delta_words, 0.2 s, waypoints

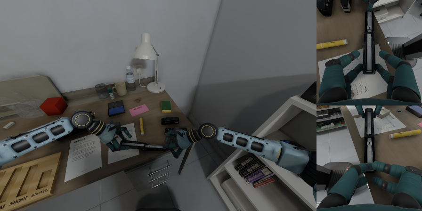R 36 515 267, -79 62 1, 1 0 100, 0, tips 1 0 132, 19 13 105, -19 13 106, -19 -12 106. L -160 487 269, 59 81 0, 0 0 -100, 41, tips 19 29 131, 19 -29 131, -19 -21 133, -19 21 133. Base. Head 0 42. Camera 544, 0 67 74, 100 0 0

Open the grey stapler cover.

R down 1 tipaway 0t500499500i500500500m500500500r500500500 L down 3 tipaway 0 close 1t500500500i500500501m500508498r500492498 B500500500 E505500
